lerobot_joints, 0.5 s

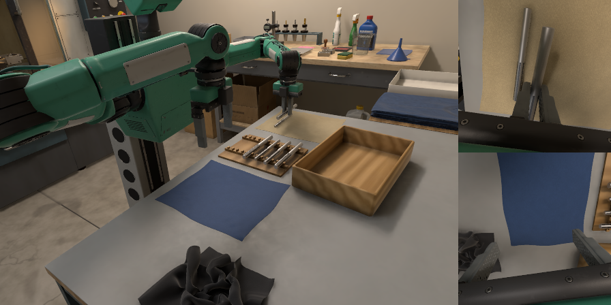R joints 118 57 -95 124 -67 97 -112, 438 -242 216, 0 0 -100, 0 100 0, 110. L joints 92 74 -91 131 91 -90 -40, 423 332 59, 1 -1 -100, 99 -12 1, 13. Torso joints 502. Base. Camera 799 -794 514, -45 76 -48, 87 48 -6
{"right_j1.pos": 117.9, "right_j2.pos": 56.9, "right_j3.pos": -94.5, "right_j4.pos": 123.6, "right_j5.pos": -66.8, "right_j6.pos": 97.2, "right_j7.pos": -112.4, "right_grip.pos": 100, "left_j1.pos": 91.9, "left_j2.pos": 74.4, "left_j3.pos": -91.0, "left_j4.pos": 130.7, "left_j5.pos": 90.7, "left_j6.pos": -89.7, "left_j7.pos": -40.4, "left_grip.pos": 12, "t1.pos": 502.3, "forward.pos": 0.0, "left.pos": 0.0, "turn_left.pos": 0.0}

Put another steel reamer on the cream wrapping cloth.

{"right_j1.pos": 117.9, "right_j2.pos": 56.9, "right_j3.pos": -94.5, "right_j4.pos": 123.7, "right_j5.pos": -66.8, "right_j6.pos": 97.2, "right_j7.pos": -112.3, "right_grip.pos": 100, "left_j1.pos": 88.1, "left_j2.pos": 77.2, "left_j3.pos": -92.5, "left_j4.pos": 128.7, "left_j5.pos": 86.3, "left_j6.pos": -86.5, "left_j7.pos": -44.6, "left_grip.pos": 0, "t1.pos": 502.4, "forward.pos": 0.0, "left.pos": 0.0, "turn_left.pos": 0.0}
